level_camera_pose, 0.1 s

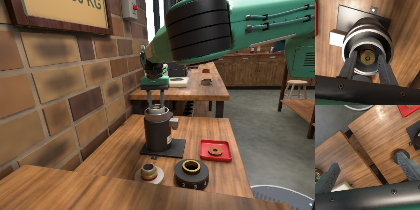R 295 -38 885, 0 100 0, -61 0 -79, 110. L -19 229 677, 0 100 0, -98 -1 18, 39. Camera 429, -2 32 95, 100 6 0
R574490471500600500439500421110 L495557419500600500402499518039

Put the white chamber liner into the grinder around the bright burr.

L495559419500600500402500518042
